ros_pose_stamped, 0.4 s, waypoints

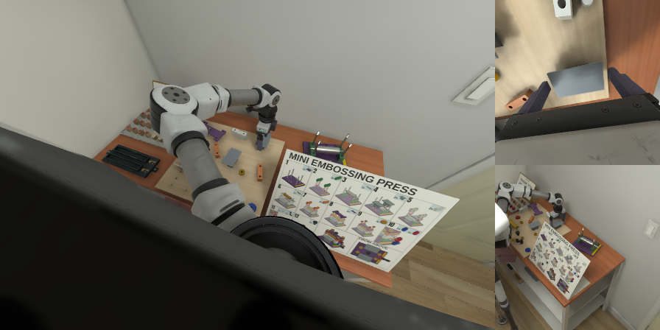R 767 157 56, -1 0 -100, 100 0 -1, 110. Base. Head 22 56. Camera 236 27 642, 52 21 -83, 37 -93 0
pose: {position: {x: 0.7668, y: 0.1575, z: 0.0564}, orientation: {x: -0.706, y: -0.708, z: 0.004, w: 0.003}}
gripper: {position: 0.1100}
base: {forward: 0.0000, left: 0.0000, turn_left: 0.000}
head: {pan: 0.383, tilt: 0.978}

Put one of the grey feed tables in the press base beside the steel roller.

pose: {position: {x: 0.7670, y: 0.1575, z: 0.0571}, orientation: {x: -0.706, y: -0.708, z: 0.003, w: 0.003}}
gripper: {position: 0.0760}
base: {forward: 0.0001, left: -0.0001, turn_left: -0.001}
